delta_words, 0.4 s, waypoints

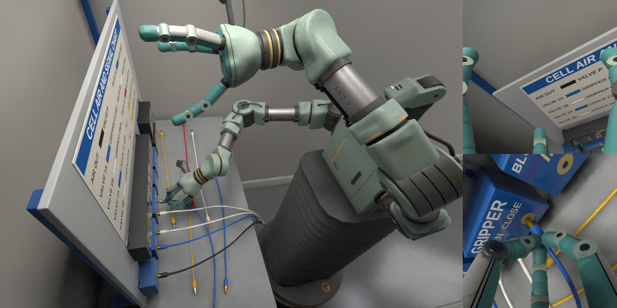R -171 802 479, -72 66 -23, 62 75 20, 1, tips 0 -6 145, 9 5 146, -8 4 147. L -87 195 352, -96 17 -20, -20 0 98, 142, tips 0 82 147, 71 -41 147, -71 -41 147. Base. Camera 1732, 6 74 67, 100 -8 0

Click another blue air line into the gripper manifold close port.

R left 5 up 1 tipaway 0 close 1t500505498i490494495m510495494 L left 1 down 1 tipaway 0 B500500500
